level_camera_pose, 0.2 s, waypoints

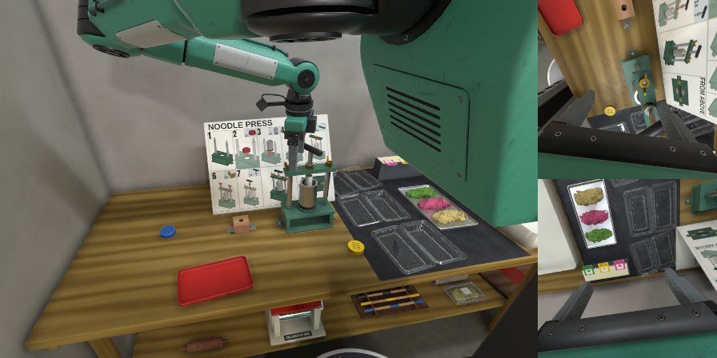R 442 219 853, 0 100 0, -99 0 -17, 110. L 71 323 642, 1 100 1, 27 -1 96, 96. Base. Camera 1346, -1 52 85, 100 2 0
R611555463500600500401500483110 L518581410501600501527499596096 B500500500

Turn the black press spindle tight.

R611555464500600500401500483110 L525581415501600501518499598096
